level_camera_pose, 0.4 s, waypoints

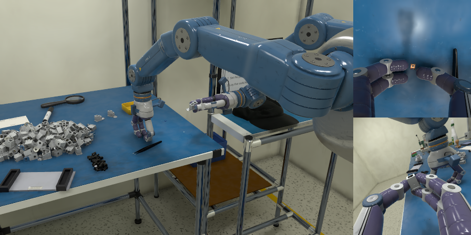R 71 436 1088, -88 0 -47, -44 31 84, 2, tips 0 -11 145, 12 13 148, -12 5 144. L -107 565 1105, 1 100 0, 51 -1 -86, 11, tips 0 15 129, 12 -14 130, -12 -13 130. Camera 564, 0 40 92, 100 -1 0
R518609522412500453456531584002t500500500i500500500m500500500 L473641526501600500551499414011t500500500i500500500m500500500

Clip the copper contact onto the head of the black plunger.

R518609522412500453456531584000t500507497i500491497m500499500 L473641526501600500551499414001t500494500i500506500m500506500
